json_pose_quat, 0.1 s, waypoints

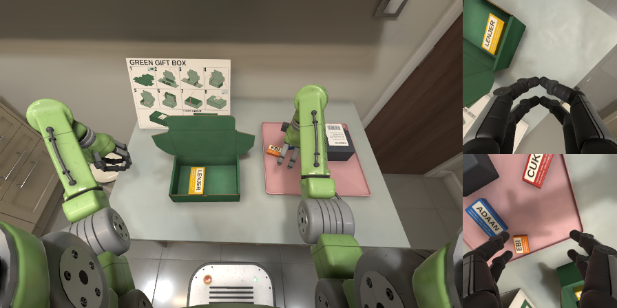R 525 -210 124, -1 1 -100, -91 41 1, 97, tips 19 -57 147, 18 57 147, -18 57 147, -18 -57 147. L 456 364 159, 8 -22 -97, -49 84 -23, 0, tips 19 5 146, 18 -8 146, -18 -6 146, -18 6 146. Base. Head 0 57. Camera 103 1 770, 54 0 -84, 0 -100 0
{"right": {"position": [0.525, -0.210, 0.124], "rotation": [0.001, 0.544, -0.839, -0.004], "gripper": 0.097, "thumb": [0.019, -0.057, 0.147], "index": [0.018, 0.057, 0.147], "middle": [-0.018, 0.057, 0.147], "ring": [-0.018, -0.057, 0.147]}, "left": {"position": [0.456, 0.364, 0.159], "rotation": [0.010, -0.257, 0.960, -0.115], "gripper": 0.000, "thumb": [0.019, 0.005, 0.146], "index": [0.018, -0.008, 0.146], "middle": [-0.018, -0.006, 0.146], "ring": [-0.018, 0.006, 0.146]}, "base": [0.000, 0.000, 0.000], "head": [0.002, 1.000]}

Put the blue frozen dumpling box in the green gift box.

{"right": {"position": [0.559, -0.238, 0.125], "rotation": [0.000, 0.611, -0.792, 0.000], "thumb": [0.019, -0.057, 0.146]}, "left": {"rotation": [0.017, -0.254, 0.960, -0.114], "thumb": [0.019, 0.003, 0.145], "index": [0.018, -0.004, 0.145], "middle": [-0.018, -0.004, 0.144], "ring": [-0.018, 0.003, 0.144]}, "base": [0.001, -0.001, 0.000], "head": [0.004, 0.996]}
